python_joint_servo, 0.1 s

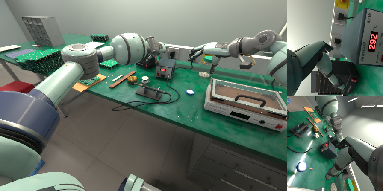R joints 86 26 -69 73 96 -47 -42, 702 -13 150, 45 25 -86, 18 92 36, 96, tips 15 -12 123, 21 104 125, 4 107 125, -13 107 122. L joints 95 26 -99 55 41 -38 14, 853 254 105, 55 50 -67, -80 55 -25, 96, tips 15 24 116, 21 -117 119, 4 -119 118, -12 -119 114. Torso joints 91. Camera 124 33 379, 72 31 -63, 39 -92 -1
right.servo_j([1.509, 0.457, -1.203, 1.283, 1.683, -0.816, -0.732])
right.gripper.move(0.096)
right.move_thumb(0.015, -0.012, 0.123)
right.move_index(0.021, 0.104, 0.125)
right.move_middle(0.004, 0.107, 0.125)
right.move_ring(-0.013, 0.107, 0.122)
left.servo_j([1.665, 0.446, -1.723, 0.960, 0.720, -0.655, 0.246])
left.gripper.move(0.096)
left.move_thumb(0.015, 0.024, 0.116)
left.move_index(0.021, -0.117, 0.119)
left.move_middle(0.004, -0.119, 0.118)
left.move_ring(-0.012, -0.119, 0.114)
torso.move(0.091)

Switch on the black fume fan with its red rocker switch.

right.move_index(0.022, 0.105, 0.124)
right.move_middle(0.004, 0.106, 0.125)
left.servo_j([1.718, 0.532, -1.715, 1.155, 0.697, -0.760, 0.303])
left.move_index(0.021, -0.121, 0.116)
left.move_middle(0.004, -0.118, 0.119)
